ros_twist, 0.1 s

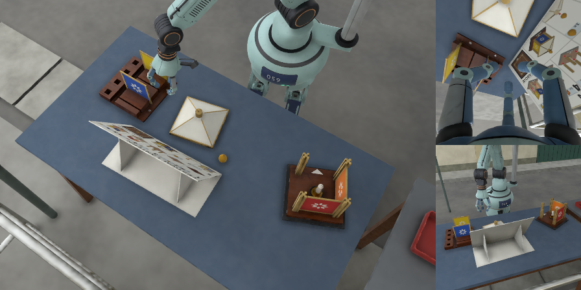R 354 -355 252, 12 -10 -99, 97 -19 14, 40, tips 0 -28 147, 24 14 146, -24 14 147. Base. Camera 1073 67 1404, -43 -14 -89, -31 95 0

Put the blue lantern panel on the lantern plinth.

twist: {linear: {x: -0.092, y: -0.259, z: -0.009}, angular: {x: 0.23, y: 0.31, z: -0.05}}
gripper: {position: 0.040}
thumb: {thumb_x: 0.000, thumb_y: 0.000, thumb_z: 0.000}
index: {index_x: 0.000, index_y: 0.000, index_z: 0.000}
middle: {middle_x: 0.000, middle_y: 0.000, middle_z: 0.000}
cmd_vel: {linear: {x: 0.000, y: 0.000}, angular: {z: 0.00}}
